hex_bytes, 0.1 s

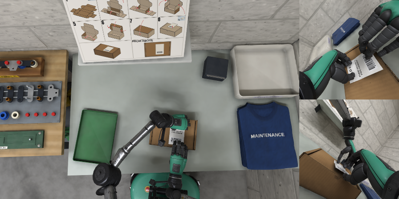R 131 1093 -11, 18 64 75, 3 -76 65, 32, tips 15 20 124, 21 67 125, 4 67 125, -12 66 122, -28 68 110. L 149 1115 83, 5 100 0, -100 5 4, 30, tips 15 -24 124, 21 -69 126, 4 -70 125, -12 -70 121, -27 -72 109. Base. Camera 1211, 0 98 20, 100 0 0

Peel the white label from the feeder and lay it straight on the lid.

7828148198658787CCAF08008008008008008008008008008008008007F7810800800800800800800800AE7800800800800800800800800800800800800800800800800800800
